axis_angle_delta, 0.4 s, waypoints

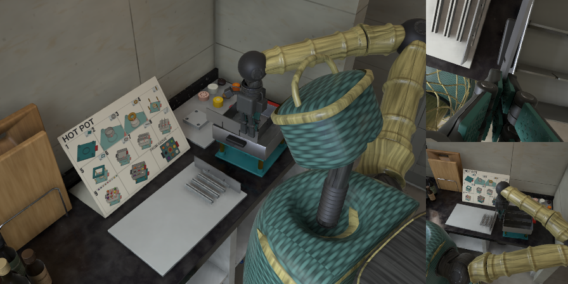R 515 -236 225, -1 1 -100, 22 -98 -1, 3. Base. Camera -230 523 1121, 58 -47 -67, -64 -77 -1

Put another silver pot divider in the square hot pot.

position: 2.8 -16.1 -0.9; rotation: -0.05 -0.06 1.00 4.0; gripper: 0.0
base: 0.0 0.0 0.0
